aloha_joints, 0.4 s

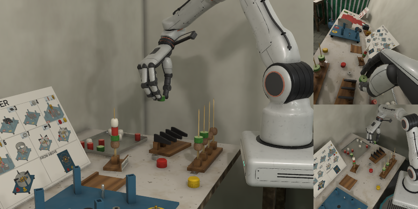R joints 50 28 88 -113 -100 105, 473 -298 214, -14 14 -98, 65 76 2, 22, tips 21 44 177, 34 87 178, 9 88 178, -14 58 87, -31 56 78. Torso joints 530. Base. Camera 278 1291 522, 13 -97 -21, -99 -13 0
[0.872, 0.493, 1.542, -1.978, -1.751, 1.828, 0.16, 0.021, 0.044, 0.177, 0.034, 0.087, 0.178, 0.009, 0.088, 0.178, -0.014, 0.058, 0.087, -0.031, 0.056, 0.078, 0.530, 0.000, 0.000, 0.000]

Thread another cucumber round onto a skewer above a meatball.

[0.898, 0.332, 1.719, -2.014, -1.946, 1.703, 0.05, 0.021, 0.049, 0.175, 0.034, 0.085, 0.178, 0.009, 0.086, 0.178, -0.014, 0.058, 0.087, -0.030, 0.057, 0.079, 0.530, 0.000, 0.000, 0.000]
